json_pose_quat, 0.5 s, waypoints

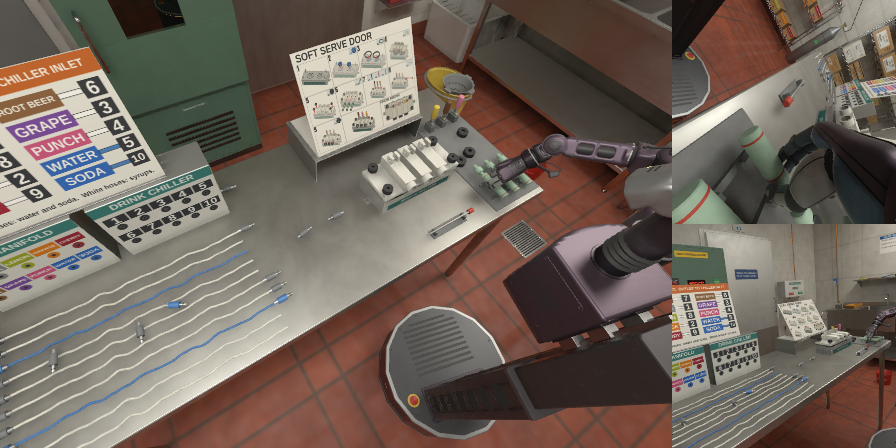R 458 -183 860, 33 9 -94, -26 97 0, 19, tips 13 24 104, 20 55 105, 5 55 105, -8 34 50, -17 33 44. Base. Camera -32 552 1703, 48 -18 -86, -29 -96 4
{"arm": {"position": [0.458, -0.183, 0.860], "rotation": [0.171, -0.127, 0.977, 0.024], "gripper": 0.019, "thumb": [0.013, 0.024, 0.104], "index": [0.020, 0.055, 0.105], "middle": [0.005, 0.055, 0.105], "ring": [-0.008, 0.034, 0.050], "little": [-0.017, 0.033, 0.044]}, "base": [0.000, 0.000, 0.000]}

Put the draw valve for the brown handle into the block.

{"arm": {"position": [0.393, -0.115, 0.893], "rotation": [0.173, -0.127, 0.976, 0.022], "gripper": 0.004, "thumb": [0.015, 0.041, 0.098], "index": [0.019, 0.047, 0.103], "middle": [0.005, 0.047, 0.102], "ring": [-0.008, 0.035, 0.047], "little": [-0.017, 0.034, 0.044]}}
